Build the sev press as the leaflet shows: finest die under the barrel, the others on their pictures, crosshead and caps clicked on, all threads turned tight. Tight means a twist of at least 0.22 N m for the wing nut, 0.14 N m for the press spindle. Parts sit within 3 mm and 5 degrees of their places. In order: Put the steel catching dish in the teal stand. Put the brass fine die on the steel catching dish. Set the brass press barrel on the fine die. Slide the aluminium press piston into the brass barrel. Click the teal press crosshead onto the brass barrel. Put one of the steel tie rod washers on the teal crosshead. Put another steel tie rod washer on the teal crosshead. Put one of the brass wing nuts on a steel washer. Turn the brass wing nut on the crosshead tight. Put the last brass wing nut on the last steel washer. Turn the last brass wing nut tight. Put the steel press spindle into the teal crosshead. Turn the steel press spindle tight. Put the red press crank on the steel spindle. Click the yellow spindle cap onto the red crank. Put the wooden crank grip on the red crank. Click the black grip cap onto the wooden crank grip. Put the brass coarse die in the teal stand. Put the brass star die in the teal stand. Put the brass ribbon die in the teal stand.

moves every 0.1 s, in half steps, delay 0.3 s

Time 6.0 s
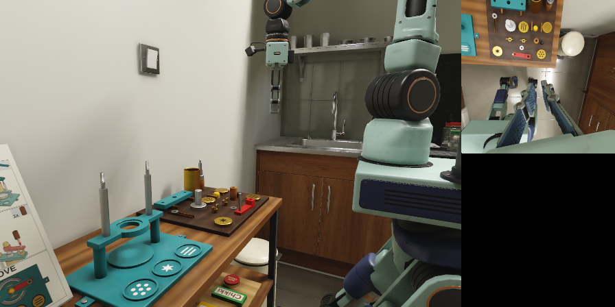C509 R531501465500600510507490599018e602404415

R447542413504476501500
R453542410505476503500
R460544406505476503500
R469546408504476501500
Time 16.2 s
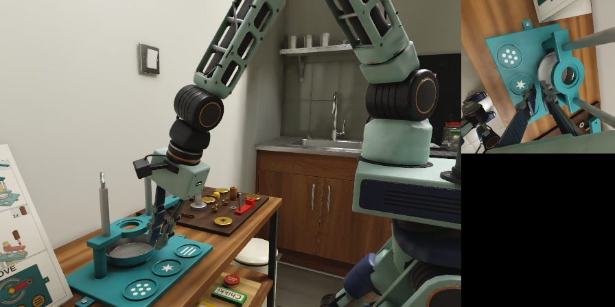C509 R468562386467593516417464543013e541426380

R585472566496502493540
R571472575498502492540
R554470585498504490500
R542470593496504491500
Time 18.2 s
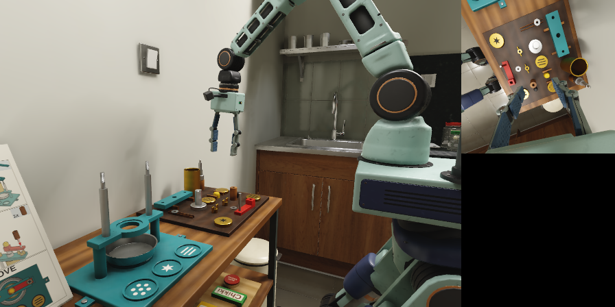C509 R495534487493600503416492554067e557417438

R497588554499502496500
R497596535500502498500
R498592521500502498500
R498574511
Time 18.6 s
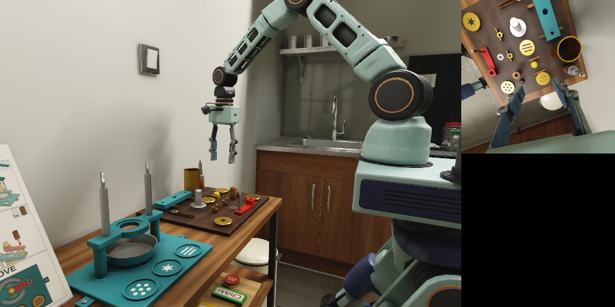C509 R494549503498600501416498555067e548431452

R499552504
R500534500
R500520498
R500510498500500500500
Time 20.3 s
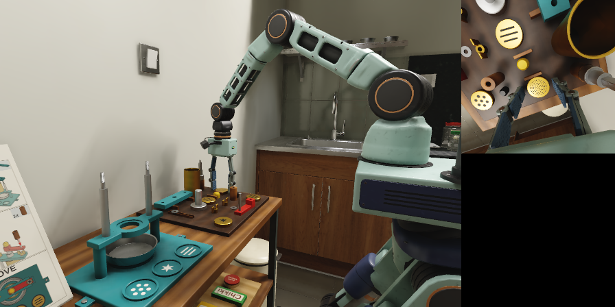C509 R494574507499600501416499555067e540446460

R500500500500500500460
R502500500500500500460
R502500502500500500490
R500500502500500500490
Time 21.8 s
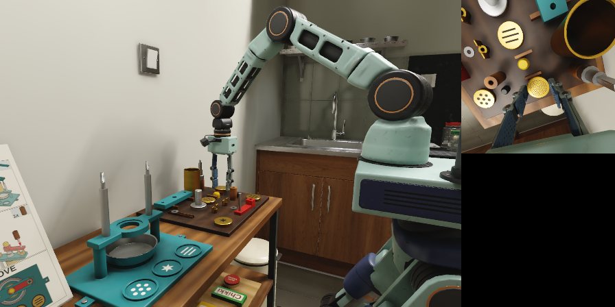C509 R493569505499600501416499555050e541441457

R472450412
R471452410
R471450408498502500500
R473452410
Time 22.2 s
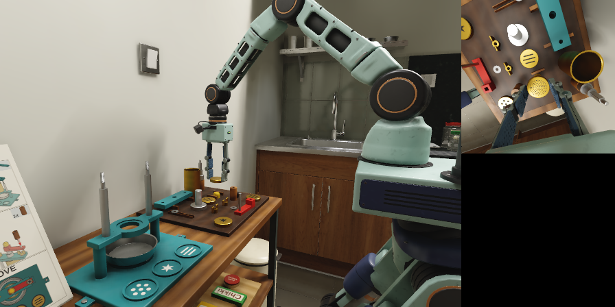C509 R488557488499600502416498555050e543430444

R473452410
R471452408500500498500
R471454410500502498500
R469452410
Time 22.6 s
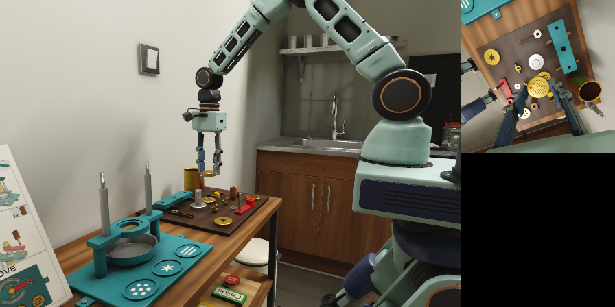C509 R482546468498600501417498556050e545422433

R469450408
R469452410
R467452409e501490457
R467452411498502500500
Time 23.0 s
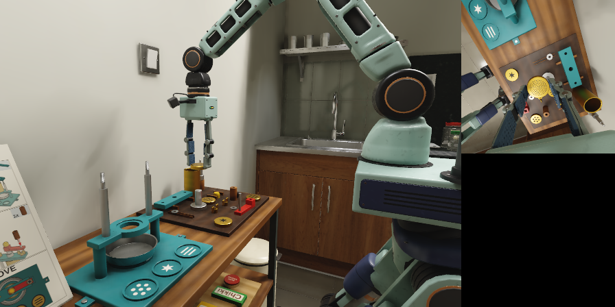C509 R476535448499600501417499556050e547418423

R463450410
R462454416
R460454414
R455452413
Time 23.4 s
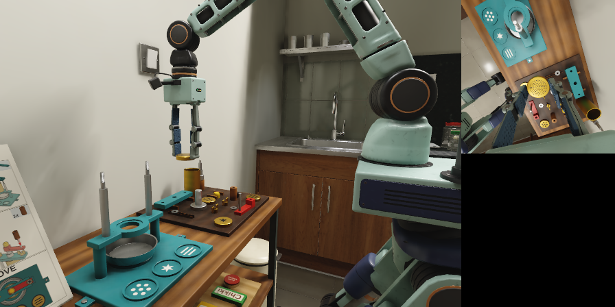C509 R469525428499600501418499557050e548416414

R453456420500502500500
R450464425
R452492434
R456524444
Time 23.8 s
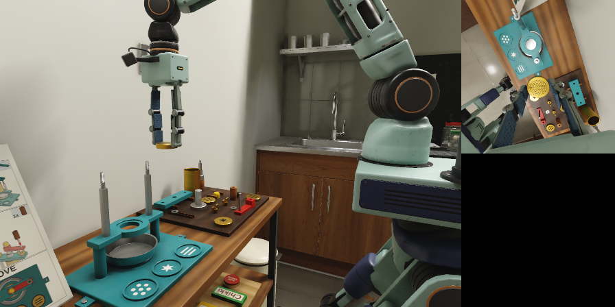C509 R461514409499600500418499557050e544419408

R465562458
R474588471
R484602481
R489602488498502500500
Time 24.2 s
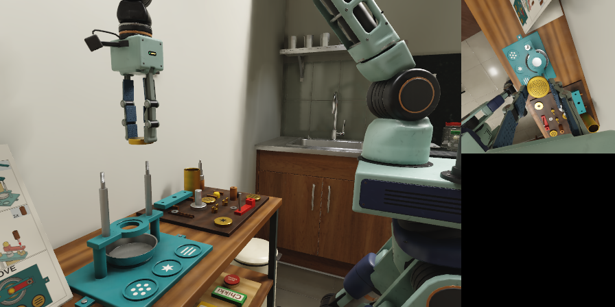C509 R451515395500600500419499558050e535426403

R494598493
R497592496
R500570498500500502500
R502552500
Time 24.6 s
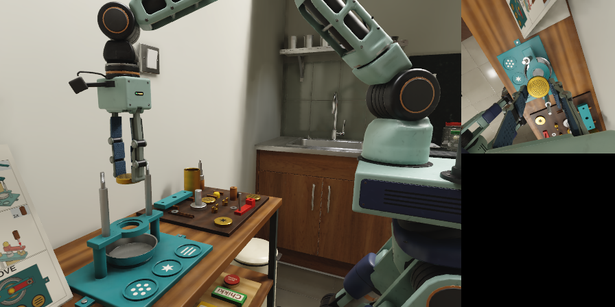C509 R447537391500600500419500559050e526434402

R500530500
R498516500
R500508500
hold
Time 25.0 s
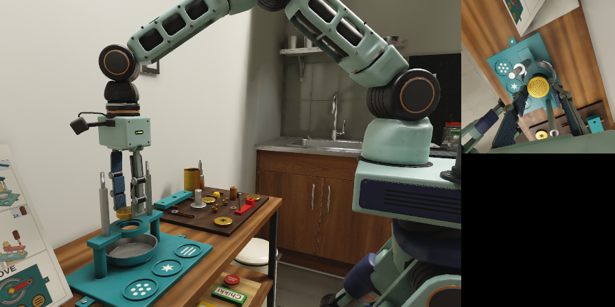C509 R447552391499600500419499559050e523439402

hold
hold
R500500502
R498504502
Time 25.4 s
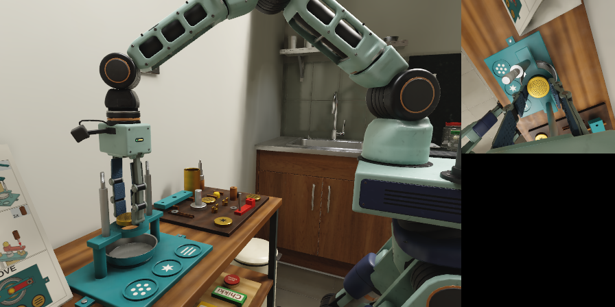C509 R447553391499600500419499559050e522439402

R498508502
R500508500
R500506500
R500508500
R500506500
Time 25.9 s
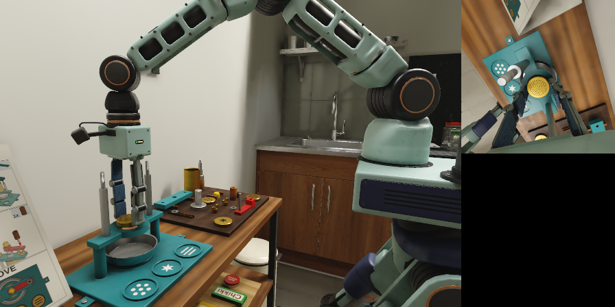C509 R447555391499600500419499559050e522440402

hold
hold
R500502500500500500510
hold
hold
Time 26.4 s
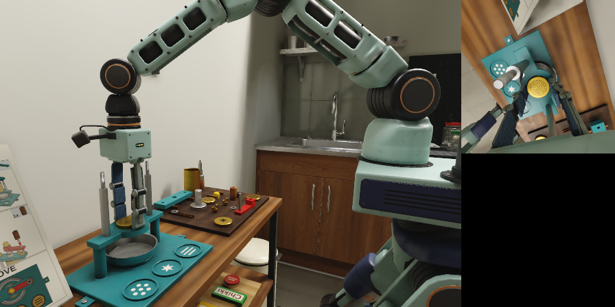C509 R447556391499600500419499559050e522440402

hold
hold
hold
R500482502
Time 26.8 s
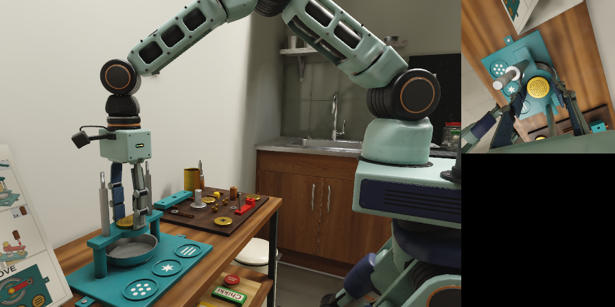C509 R447556391499600500419499559060e521441402

R504466507500500500514
R516458529
R530466555e530464518
R539476578500502500500e532462528
R543486587
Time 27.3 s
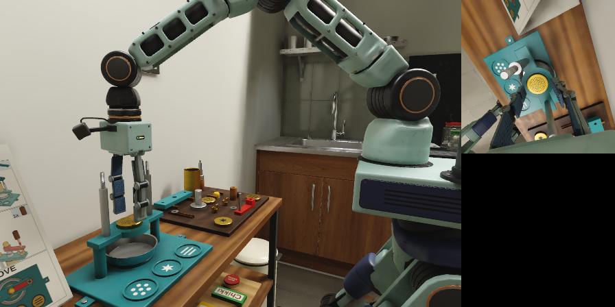C509 R449551393499600500419499558066e524437403

R538492596
R531494602502502498500
R525496601
R521496600500502500500
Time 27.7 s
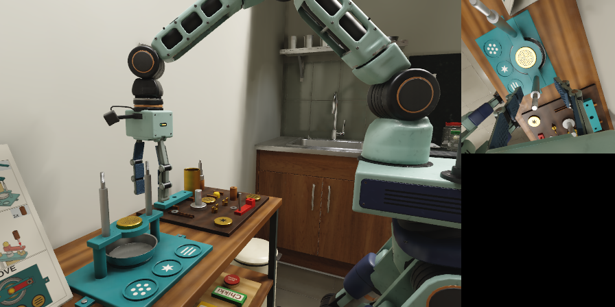C509 R457547412498600500419499559074e531429411

R517496603
R515494603500502500500
R511496602
R509496602502502500500
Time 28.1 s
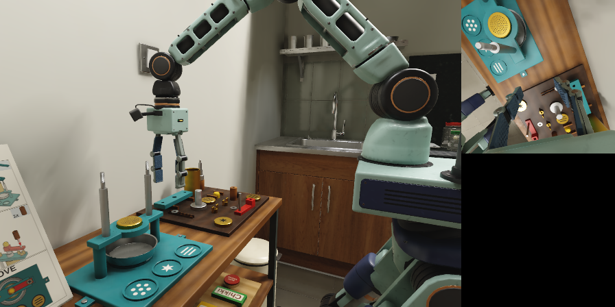C509 R461546435499600500420499560074e534428421

R509496604
R509494604502502500500
R509494602
R509496602500502500500
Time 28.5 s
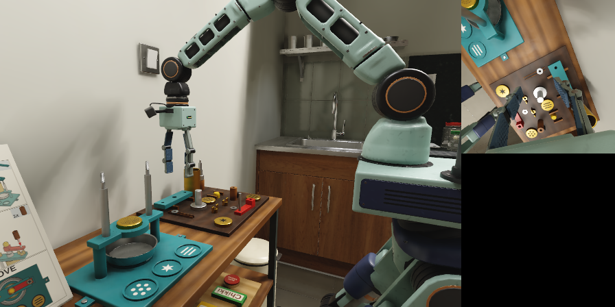C509 R463545458499600501421499561074e535430431

R509498604
R507498605500502502500
R506502599502502502500
R507510584
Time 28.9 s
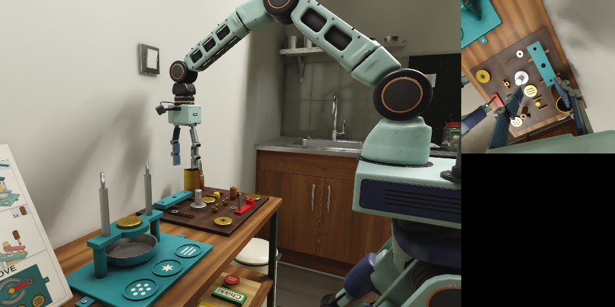C509 R465544480499600500422499562074e534436442

R504518560
R503522542
R500520520
R502514508
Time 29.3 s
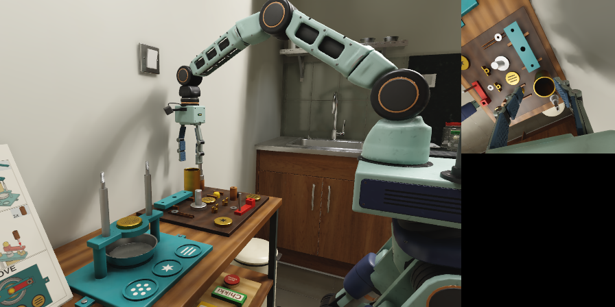C509 R466545499499600501422499563074e534444452

R500508502
R500502500
hold
hold
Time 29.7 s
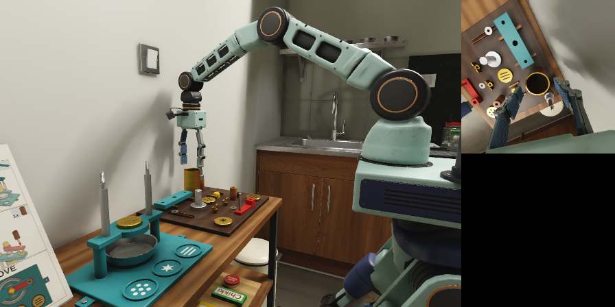C509 R466549502499600501422499563074e533447453

hold
R500516498
R499532496498502500500
R499542496
R500538500
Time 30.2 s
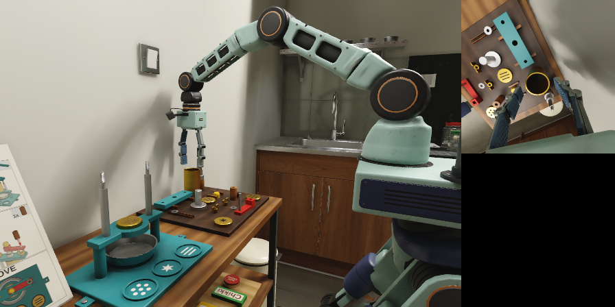C509 R466550501499600501422498563074e533447453

R502530500
R500516500
R500508500
hold
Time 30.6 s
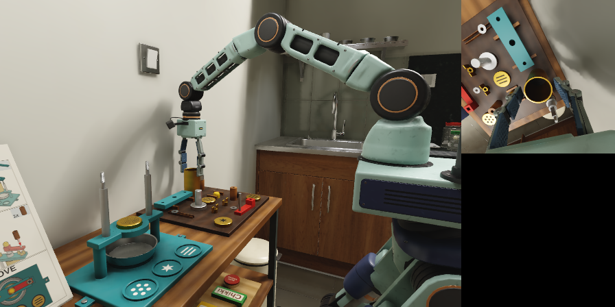C509 R466558501499600500423499564074e531451455

hold
R500498500500500500460
R500498500500500500460e494500491
R500500500500500500460e494500491
R500500498500500500460e497500496
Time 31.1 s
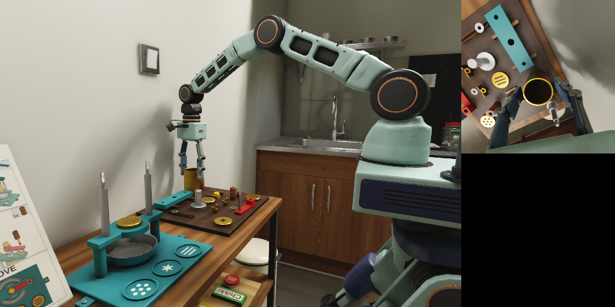C509 R466559501499600501423499564074e531451455

R500500500500500500490
R500500500500500500490
R500500500500500500490
hold
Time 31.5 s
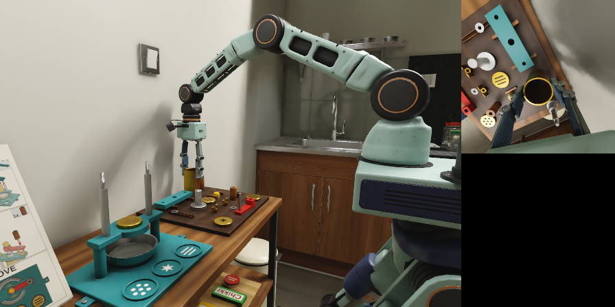C509 R466559501499600501423499564059e530451454

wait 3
R500482498
R501460494
R500432480
R504414462
R506412442
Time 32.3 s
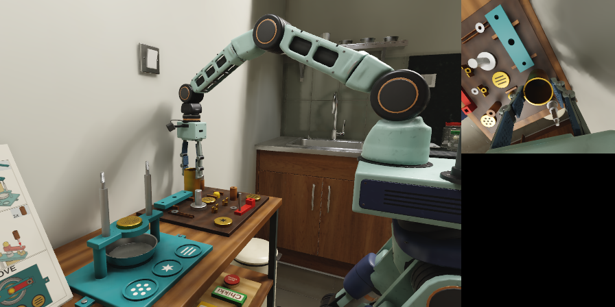C509 R466557501499600500423499564059e531449453

R511424424
R506432413500500498500
R502436412
R496438411
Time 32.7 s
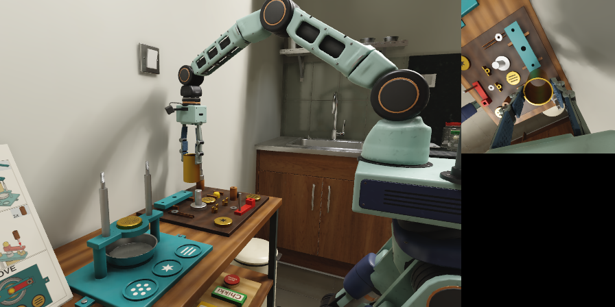C509 R467540491498600501423498564059e537435444

R492438412
R488436411
R484436411
R480438412
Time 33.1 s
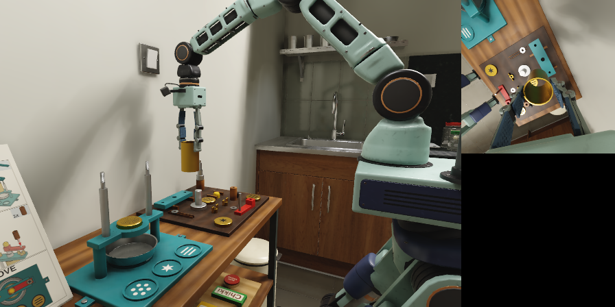C509 R468527472499600501423499564059e542425433

R478436413500500500500
R478438415
R476438415
R476440415
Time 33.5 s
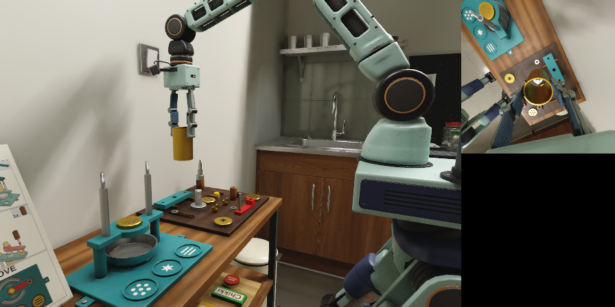C509 R464513452499600501423499564059e545420424

R476440413
R474442412
R473450410
R472466406
